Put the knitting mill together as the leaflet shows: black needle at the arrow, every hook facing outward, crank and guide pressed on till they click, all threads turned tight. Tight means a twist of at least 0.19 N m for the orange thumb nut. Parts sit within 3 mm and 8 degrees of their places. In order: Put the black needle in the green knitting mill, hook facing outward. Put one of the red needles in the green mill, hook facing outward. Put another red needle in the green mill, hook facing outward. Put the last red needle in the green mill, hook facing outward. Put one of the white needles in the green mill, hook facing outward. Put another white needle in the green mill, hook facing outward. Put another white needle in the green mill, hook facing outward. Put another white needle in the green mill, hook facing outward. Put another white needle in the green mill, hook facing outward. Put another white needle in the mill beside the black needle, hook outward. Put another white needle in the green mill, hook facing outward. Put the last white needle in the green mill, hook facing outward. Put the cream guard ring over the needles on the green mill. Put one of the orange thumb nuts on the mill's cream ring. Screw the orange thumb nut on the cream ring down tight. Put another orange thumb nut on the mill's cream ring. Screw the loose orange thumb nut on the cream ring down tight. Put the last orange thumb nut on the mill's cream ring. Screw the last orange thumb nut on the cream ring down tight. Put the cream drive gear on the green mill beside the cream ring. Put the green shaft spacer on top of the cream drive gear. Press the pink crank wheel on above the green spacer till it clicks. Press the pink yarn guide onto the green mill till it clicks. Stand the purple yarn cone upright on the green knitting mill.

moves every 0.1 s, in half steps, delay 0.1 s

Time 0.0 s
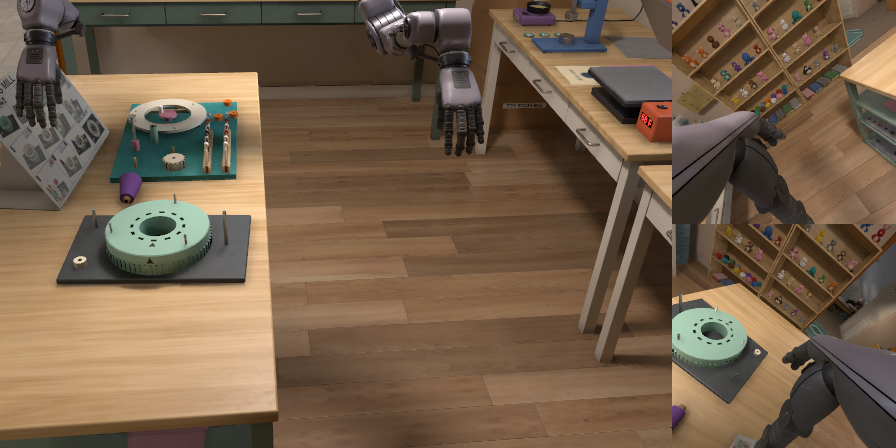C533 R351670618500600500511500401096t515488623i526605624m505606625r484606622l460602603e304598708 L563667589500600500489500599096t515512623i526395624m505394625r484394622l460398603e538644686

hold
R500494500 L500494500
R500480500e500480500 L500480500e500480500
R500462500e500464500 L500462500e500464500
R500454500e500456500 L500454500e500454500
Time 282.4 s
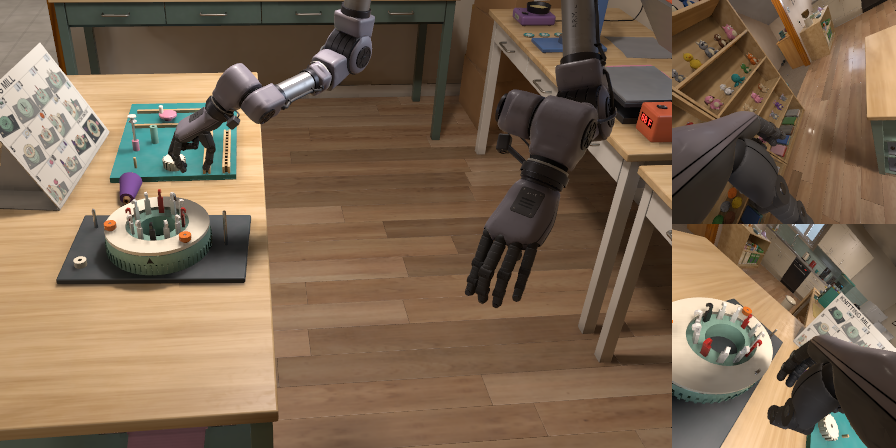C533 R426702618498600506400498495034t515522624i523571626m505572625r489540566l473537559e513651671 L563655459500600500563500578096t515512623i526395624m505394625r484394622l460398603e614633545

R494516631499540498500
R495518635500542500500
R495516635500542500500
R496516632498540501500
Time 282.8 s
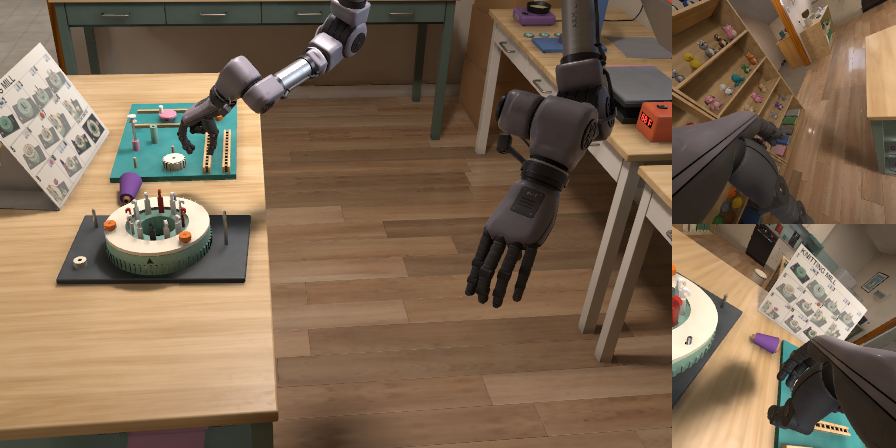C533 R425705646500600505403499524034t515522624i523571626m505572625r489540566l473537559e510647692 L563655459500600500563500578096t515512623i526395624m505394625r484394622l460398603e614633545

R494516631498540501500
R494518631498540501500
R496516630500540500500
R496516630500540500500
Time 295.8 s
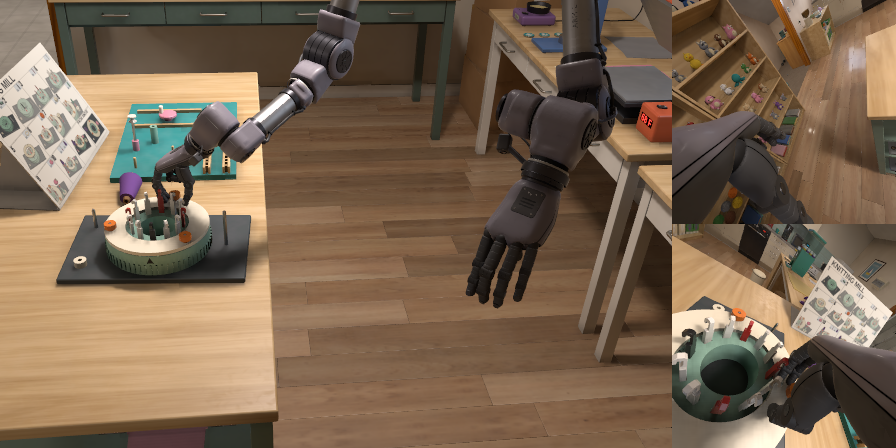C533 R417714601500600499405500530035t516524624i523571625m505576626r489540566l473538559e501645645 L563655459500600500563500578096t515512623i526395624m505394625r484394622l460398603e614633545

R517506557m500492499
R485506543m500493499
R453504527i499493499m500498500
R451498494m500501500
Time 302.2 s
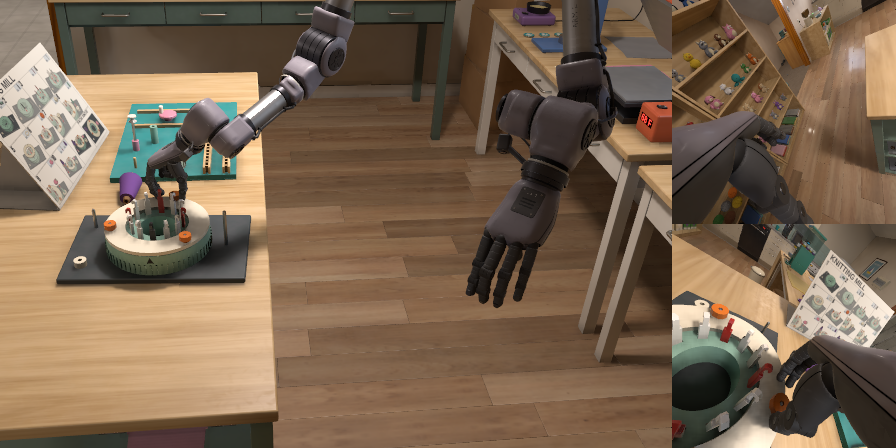C533 R411715605501600500405501530039t511516625i523570626m505570625r489540566l473538559e496645648 L563656459500600500563500578096t515512623i526395624m505394625r484394622l460398603e614633545

R549498472t503506499
R556504506t500501500
R532502536t498499500
R519502556
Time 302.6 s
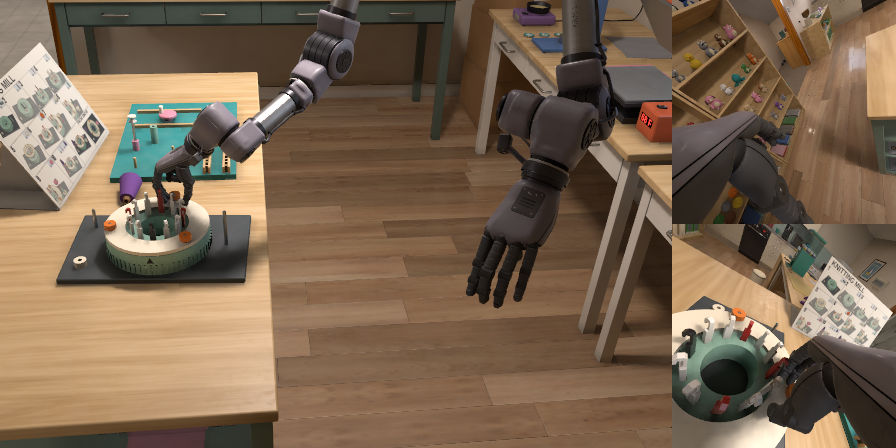C533 R417714601500600499405500530034t516524624i523571626m505576627r489540566l473538559e501645645 L563655459500600500563500578096t515512623i526395624m505394625r484394622l460398603e614633545

R518506559t499499500m500493498
R485504543m500493498
R452504526i499493499m500498500
R450498492m500501500
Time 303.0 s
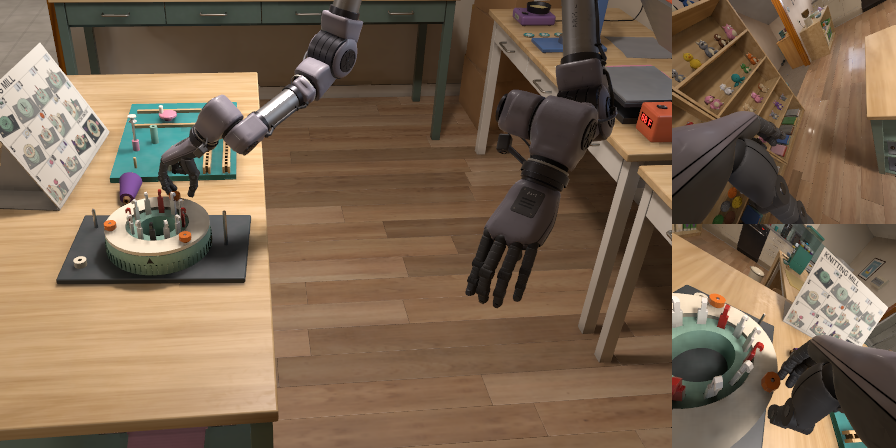C533 R417715611500600500405500530033t515523624i523572626m505570625r489540566l473538559e503648654 L563656459500600500563500578096t515512623i526395624m505394625r484394622l460398603e614633545

R475498466i500499500
R484498452m500501500
R481496447t505505500i500501500
R508494454t506508500
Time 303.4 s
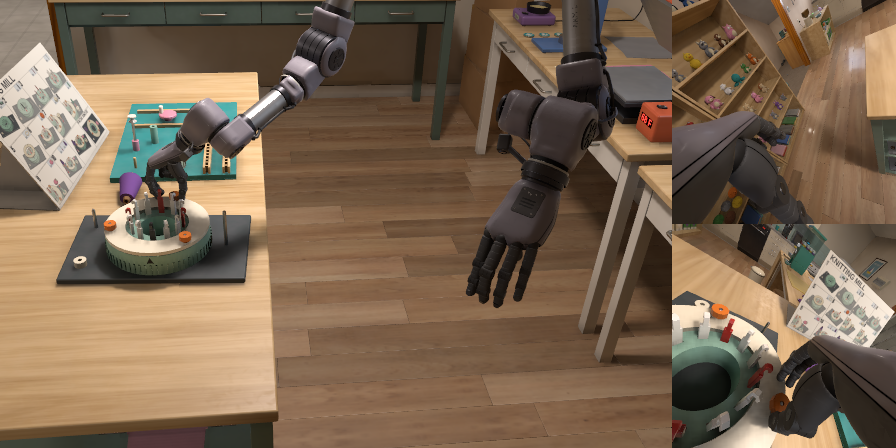C533 R411715605501600500405501530039t512516625i523570625m505571625r489540566l473538559e497645648 L563656459500600500563500578096t515512623i526395624m505394625r484394622l460398603e614633545

R549498472
R555504507t500501500
R532502536t499499500
R519502556
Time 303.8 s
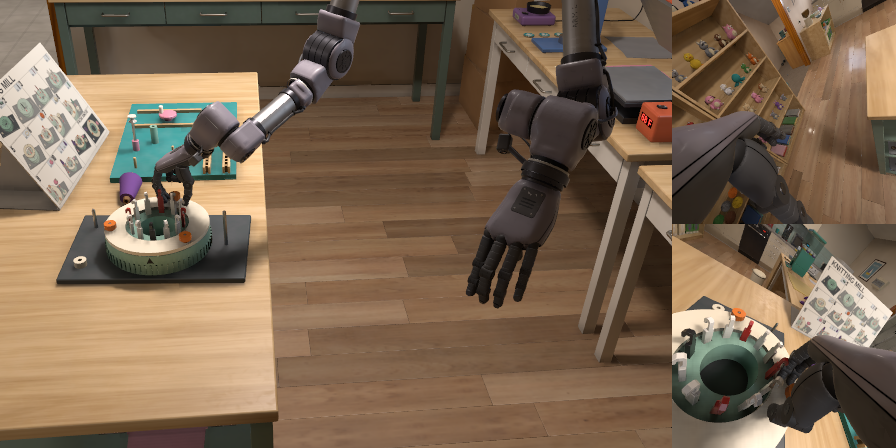C533 R417714601500600499405500530035t516524625i523571625m505576626r489540566l473538559e501645645 L563655459500600500563500578096t515512623i526395624m505394625r484394622l460398603e614633545

R517506557m500493499
R485504543m500493499
R452502526i499493499m500498500
R450498492m500501500
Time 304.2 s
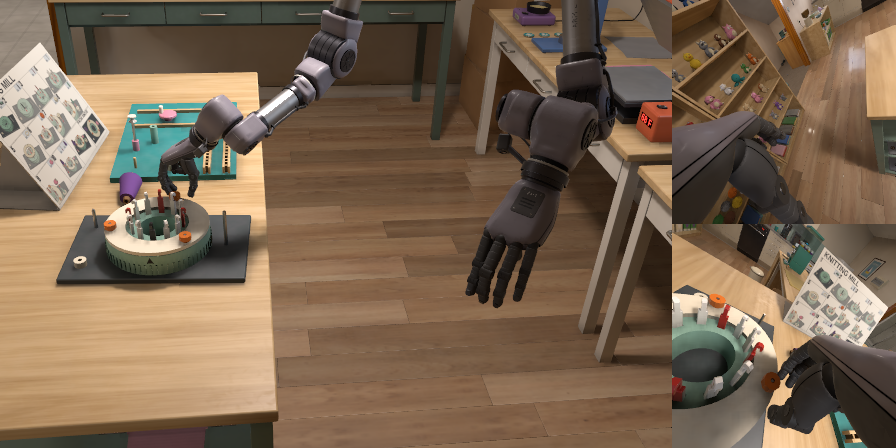C533 R417715611500600500405500530033t515523625i523572625m505569625r489540566l473538559e503648654 L563656459500600500563500578096t515512623i526395624m505394625r484394622l460398603e614633545

R472498466i500499500
R484500452
R482496449t506505500i500501500
R510494460t507509499
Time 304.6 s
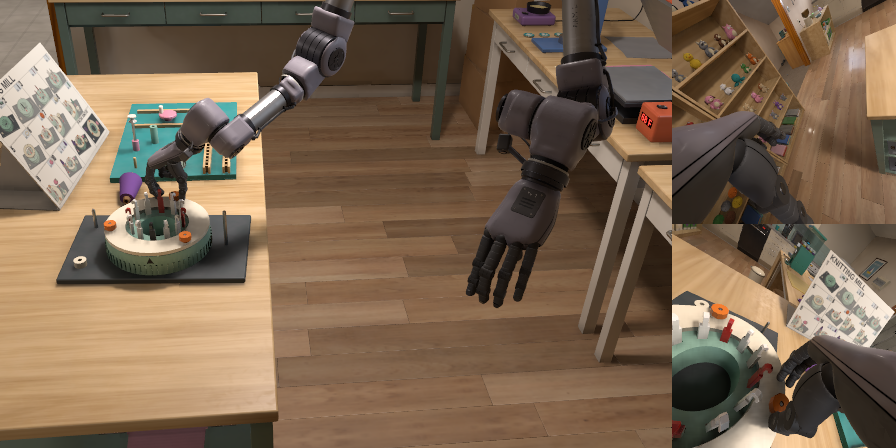C533 R411715605501600500405501530040t512516625i523570625m505571625r489540566l473538559e496645648 L563656459500600500563500578096t515512623i526395624m505394625r484394622l460398603e614633545

R549498479t503507499
R556506509t500501500
R529502529
R516502543t499499500m500495499
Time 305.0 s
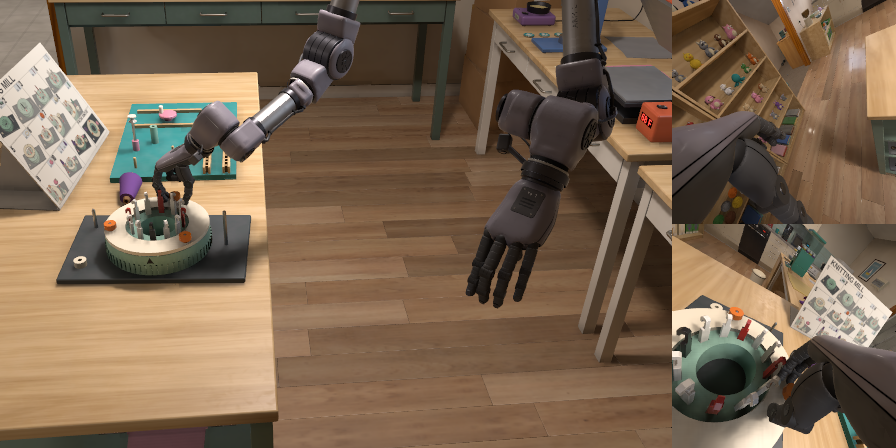C533 R417714602500600499405500530035t516524624i523571625m505576627r489540566l473538559e501645646 L563655459500600500563500578096t515512623i526395624m505394625r484394622l460398603e614633545

R512504543m500493498
R483504535m500493498
R455504523i499494500m500498500
R456498498m500501500
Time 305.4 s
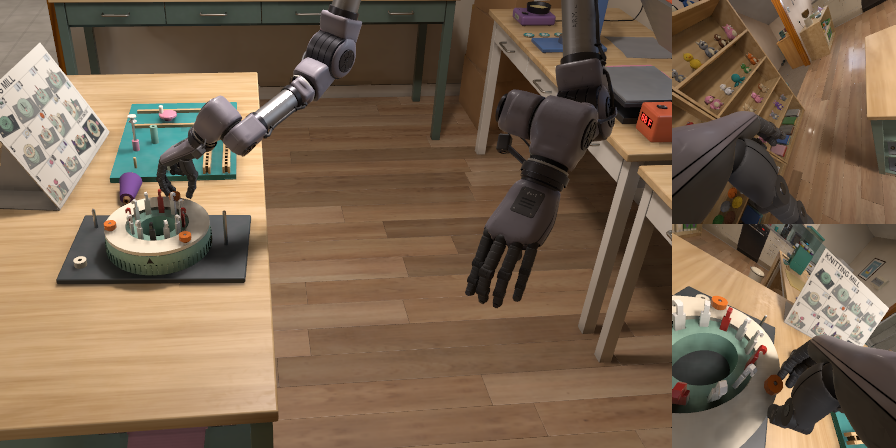C533 R416715610500600500405500530033t515523624i523572625m505569625r489540566l473538559e502647653 L563656459500600500563500578096t515512623i526395624m505394625r484394622l460398603e614633545

R479498475i500499500
R486498463m500501500
R486496461t504506500i500501500
R513496463t505509500
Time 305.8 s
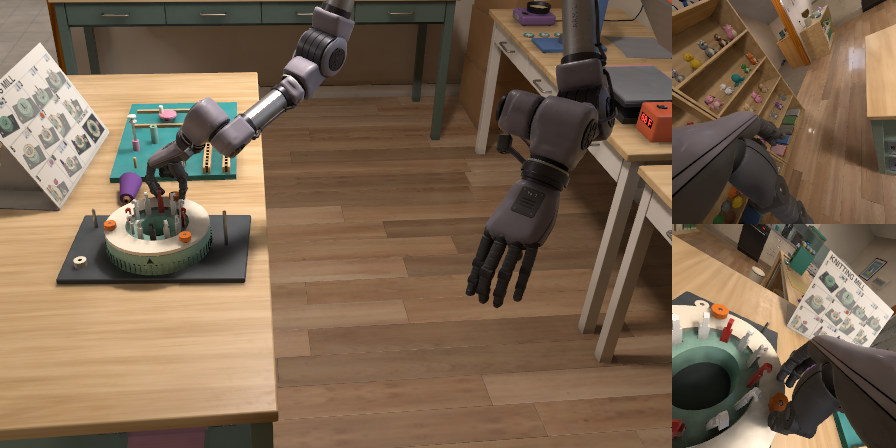C533 R411715605501600500405501530039t513517625i523570625m505571625r489540566l473538559e497645648 L563656459500600500563500578096t515512623i526395624m505394625r484394622l460398603e614633545

R544498475t503508499
R550504500t500501500
R527502527
R516504543t499498500
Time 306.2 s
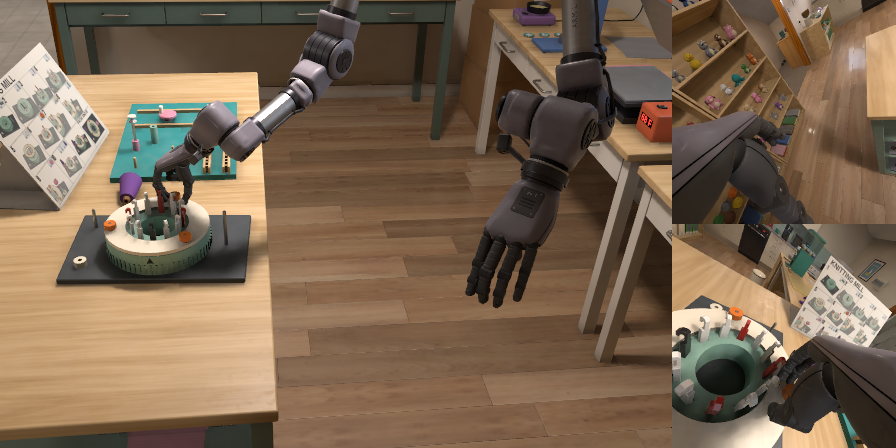C533 R417714602500600499405500530034t516525624i523571626m505576626r489540566l473538559e501645646 L563655459500600500563500578096t515512623i526395624m505394625r484394622l460398603e614633545

R512504543m500493499
R483504535m500493499
R456504525i499494499m500498500
R456498498m500501500
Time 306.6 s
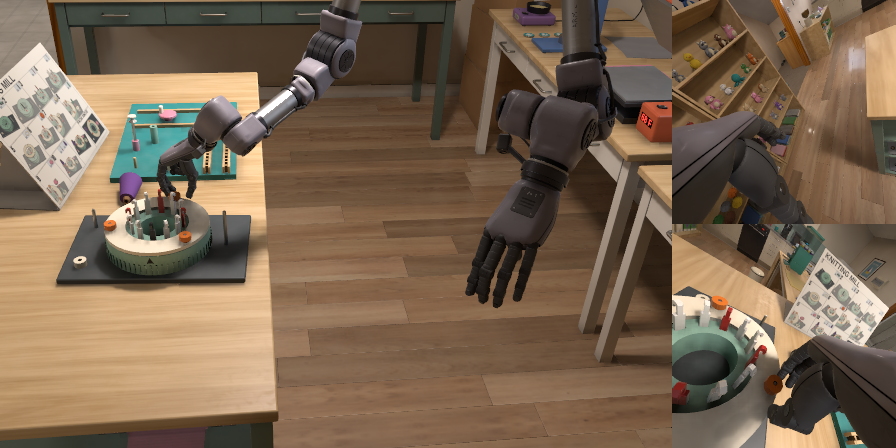C533 R416715610500600500405500530032t515523624i523572626m505569625r489540566l473538559e502647653 L563656459500600500563500578096t515512623i526395624m505394625r484394622l460398603e614633545

R478498474i500499500
R486498463i500501500
R484496465t504506500i500501500
R502496486t505508500
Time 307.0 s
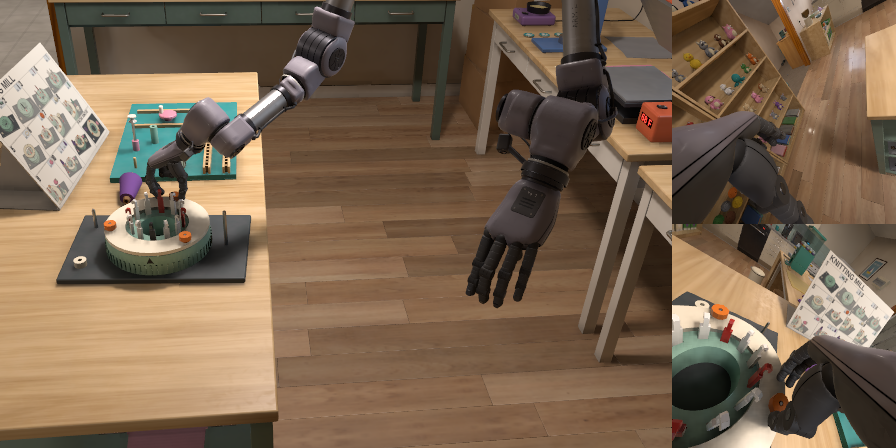C533 R411715605501600500405501530039t513517625i523571625m505571625r489540566l473538559e497645648 L563656459500600500563500578096t515512623i526395624m505394625r484394622l460398603e614633545

R524498509t503509499
R529504516t501503500
Rt499501500
Rt499498500
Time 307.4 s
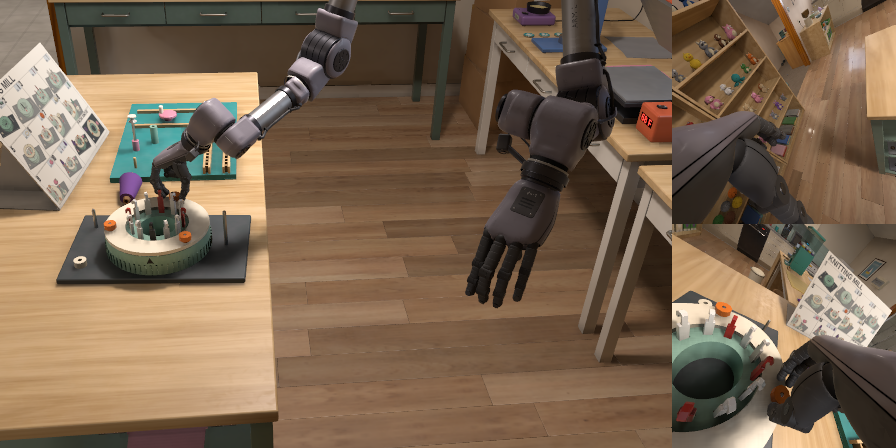C533 R415715606500600500405500531031t517525624i523571625m505571625r489540566l473538559e499646649 L563656459500600500563500578096t515512623i526395624m505394625r484394622l460398603e614633545

Rt499498500
R502500499
R510500480t499499500
R518500464
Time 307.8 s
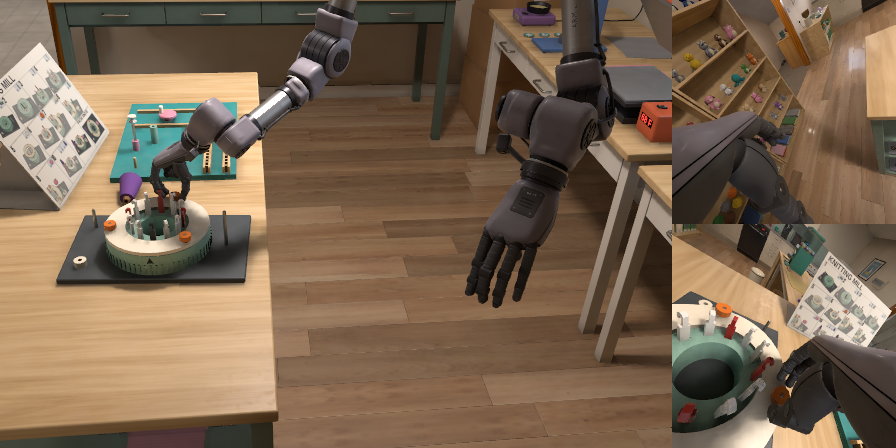C533 R415714606500600500405500531033t516523624i523571625m505571625r489540566l473538559e499646649 L563656459500600500563500578096t515512623i526395624m505394625r484394622l460398603e614633545

R520500483
R517500517
R518502541m500495499
R512504543m500492498
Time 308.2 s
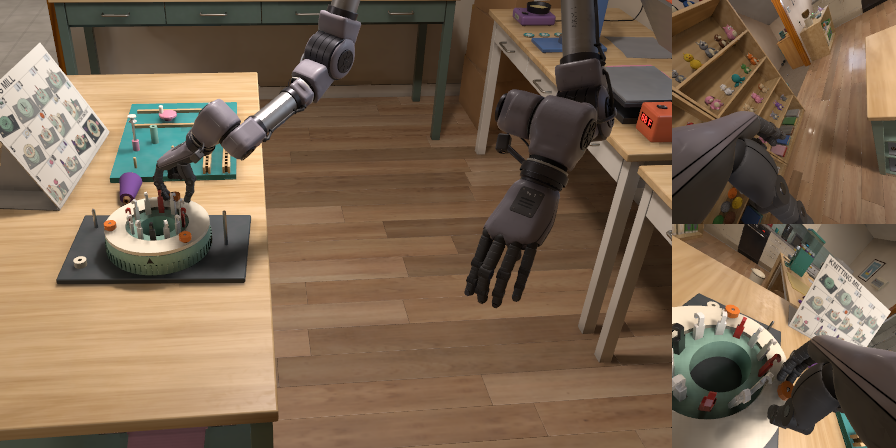C533 R418714604500600499405500530036t515523624i523572625m505576627r489540566l473538559e502646648 L562655459500600500563500578096t515512623i526395624m505394625r484394622l460398603e614633545

R483504535m500493498
R456504525i499494499m500498499
R456498498m500501500
R478498474i500499500m500502501
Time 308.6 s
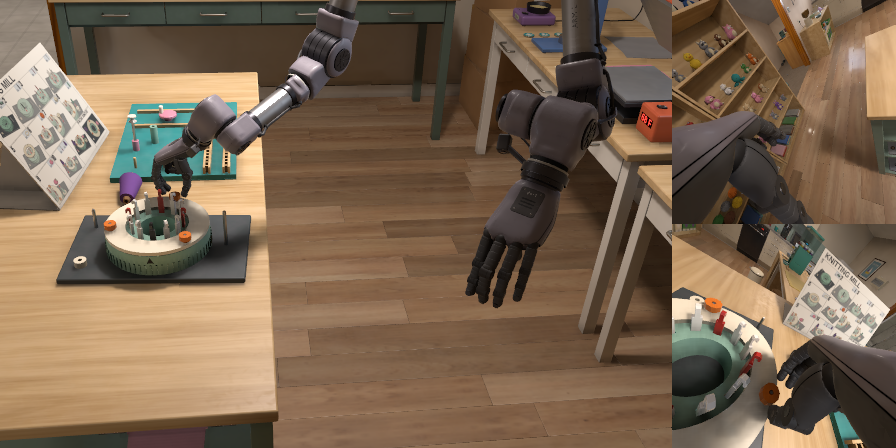C533 R413715610500600500405500530034t514521625i523571625m505569624r489540566l473538559e500647653 L563656459500600500563500578096t515512623i526395624m505394625r484394622l460398603e614633545

R487498462t502504500
R486498461t505506500
R512496462t508509500i500501500
R544498475t505509499
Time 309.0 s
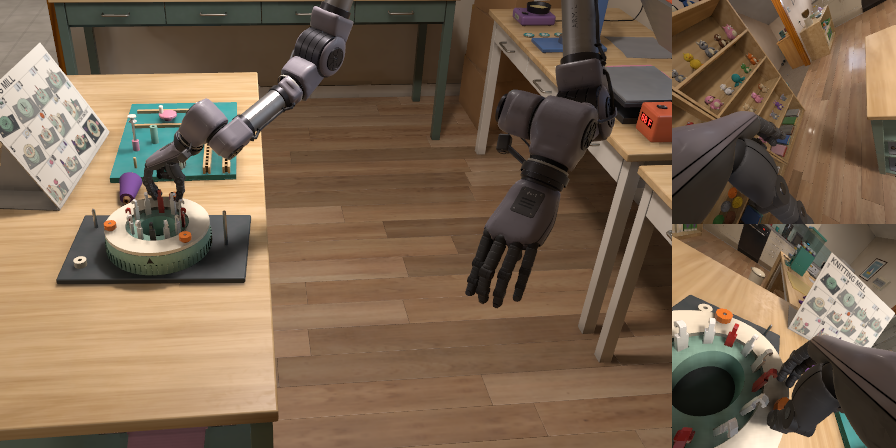C533 R411714603500600500405500530035t514520625i523570625m505571625r489540566l473538559e496644646 L563655459500600500563500578096t515512623i526395624m505394625r484394622l460398603e614633545

R548504502t501502500
R529502526t499499500
R516504543t498498500
R514506547m500492498
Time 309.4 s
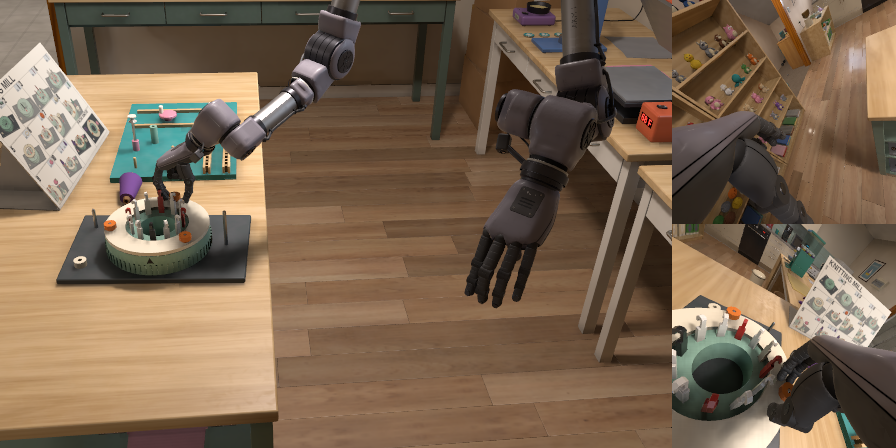C533 R418714604500600499405500530035t516524624i523571625m505577627r489540566l473538559e502646648 L562655459500600500563500578096t515512623i526395624m505394625r484394622l460398603e614633545

R483504535i500497500m500493498
R456504525i499493499m500498499
R454498499m500501500
R478498474i500499500
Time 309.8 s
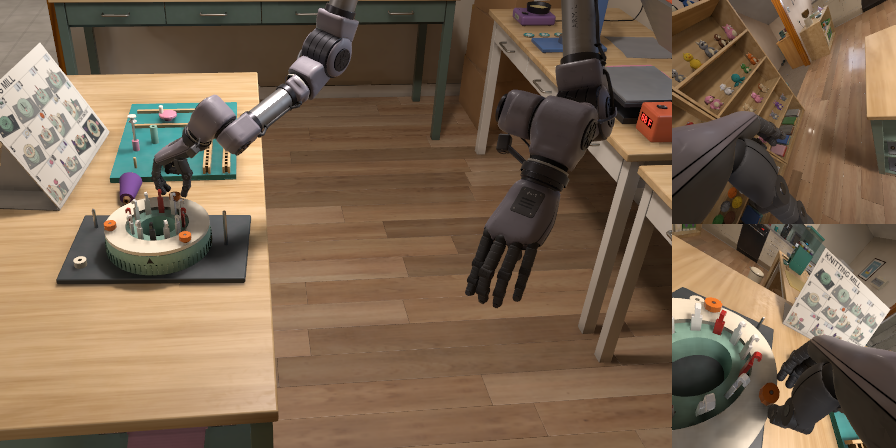C533 R413715610500600500405500530034t514521625i523570625m505569625r489540566l473538559e500647653 L563656459500600500563500578096t515512623i526395624m505394625r484394622l460398603e614633545

R487498462
R486496463500496503500t505506500i500501501
R501496484500474503500i500501500
R524500509500450500500t504509499
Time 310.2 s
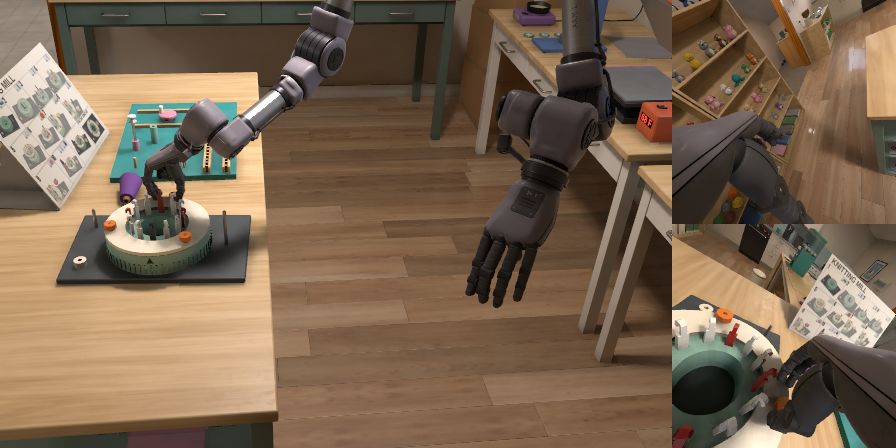C533 R411714604500600500404500527036t515520625i523571626m505571625r489540566l473538559e496644647 L563655459500600500563500578096t515512623i526395624m505394625r484394622l460398603e614633545

R529504519500438500500t501503500
R514502509500432500500t497501500
R503498500500432500500t498498500
R502498499500438500500
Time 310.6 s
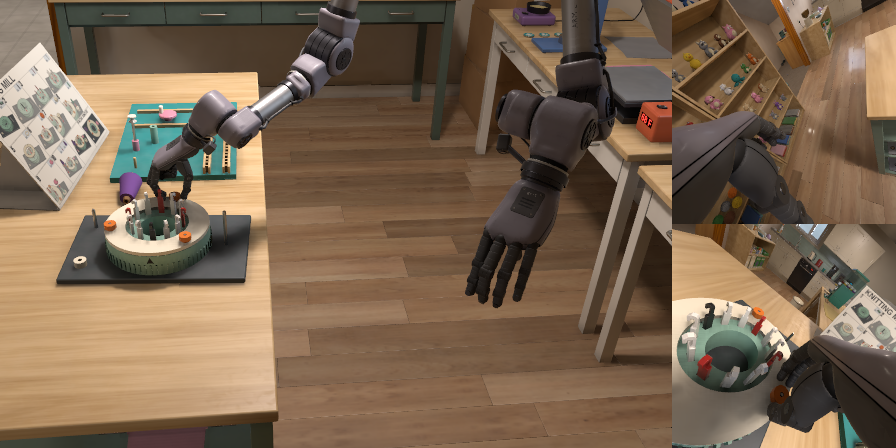C533 R415715606500600500401500483031t516525625i523571625m505571625r489540566l473538559e501648658 L563656459500600500563500578096t515512623i526395624m505394625r484394622l460398603e614633545

R501500502498460501500
hold
hold
hold
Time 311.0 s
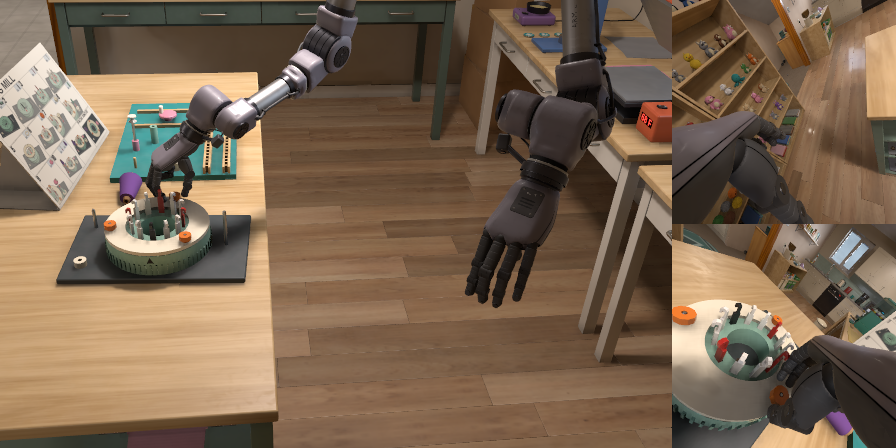C533 R415715606500600500408500461033t515523624i523571625m505571625r489540566l473538559e500648664 L563655459500600500563500578096t515512623i526395624m505394625r484394622l460398603e614633545

hold
hold
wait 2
R500502500t500502500i500499500m500499500
Rt500505500i500495500m500496500
